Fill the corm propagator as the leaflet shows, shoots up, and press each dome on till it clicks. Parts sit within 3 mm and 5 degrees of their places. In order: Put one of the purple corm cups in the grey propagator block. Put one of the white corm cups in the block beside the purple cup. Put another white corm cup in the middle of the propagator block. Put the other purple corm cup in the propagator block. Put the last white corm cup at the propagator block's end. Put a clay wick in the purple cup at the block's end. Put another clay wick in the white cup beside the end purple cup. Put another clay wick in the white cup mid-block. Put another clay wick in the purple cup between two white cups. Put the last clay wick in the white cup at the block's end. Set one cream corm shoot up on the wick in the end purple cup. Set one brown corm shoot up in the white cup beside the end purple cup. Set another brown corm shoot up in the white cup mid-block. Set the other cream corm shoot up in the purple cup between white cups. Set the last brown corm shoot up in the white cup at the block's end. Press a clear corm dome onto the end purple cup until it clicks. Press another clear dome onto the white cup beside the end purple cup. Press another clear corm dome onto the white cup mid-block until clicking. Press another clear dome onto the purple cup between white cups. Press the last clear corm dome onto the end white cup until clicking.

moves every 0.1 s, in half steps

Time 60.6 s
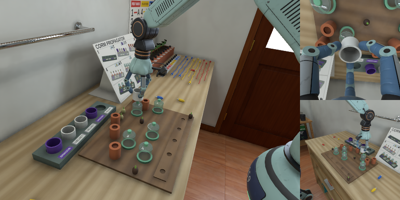C530 R496590421498600501431499427041t500472646i525514646m475515646e554479373

R388502505500508502500
R392502504502508502500
R394504504502506500500
R392508504500506500500
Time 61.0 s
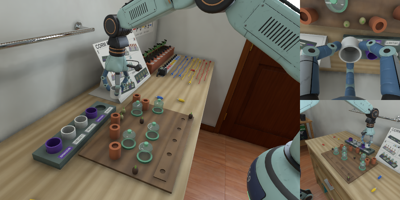C530 R473591422498600501428500431041t500472646i525514646m475515646e542495374

R404518504500508502500
R423530502502508502500
R453534503
R478532501
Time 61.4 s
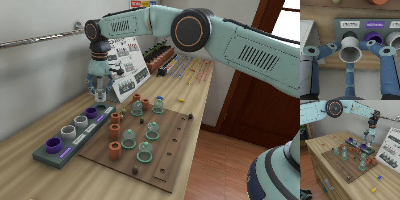C530 R459597422498600502425500434041t500472646i525514646m475515646e533519375

R493522503
R500510502500500502500
hold
hold
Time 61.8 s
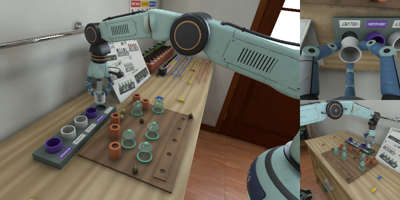C530 R459599422497600502425499434041t500472646i525514646m475515646e533521376

R502514502
R502528502
R502536502
R500532500
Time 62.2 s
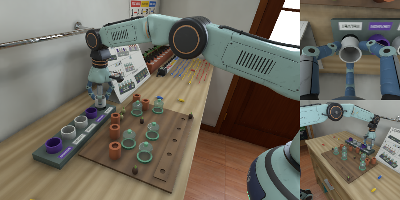C530 R459605423497600502425499434041t500472646i525514646m475515646e532524376

R500530500
R500526500
R500520500
R500516500m509493496
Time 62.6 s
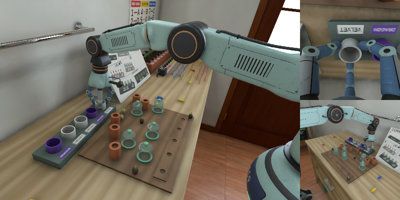C530 R459610423497600502425499434041t500472646i525514646m475515646e532527376

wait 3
Rt500506498i493496497m507495497
Rt500502499i498498499m503498499
Rt500499500i501501500m499501500
Rt500497500i503502500m497502500
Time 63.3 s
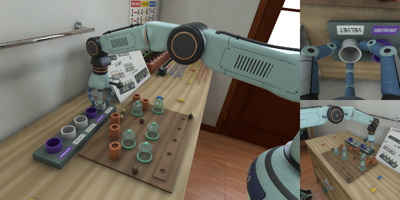C530 R459610423497600502425499434044t500470646i526515646m474515646e532528377

Rt500495500i504503500m496502500
Rt500493500i506503500m495503500
Rt500495500i504502500
hold
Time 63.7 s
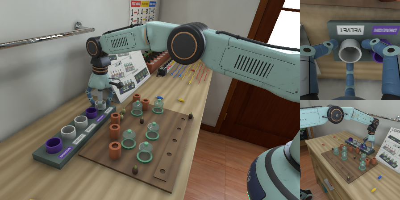C530 R459610423497600502425499434056t500464646i531518646m469518646e532528377

hold
R500490500
R500476500
R500462500i501500500
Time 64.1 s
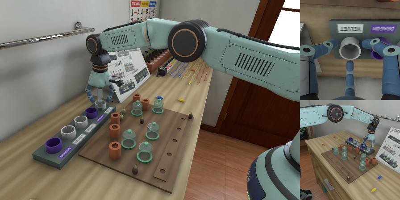C530 R459607423497600502425499434056t500464646i531518646m469518646e532526376

R502452498
R507450491500504500500
R517456482500510500500
R527466468498520500500
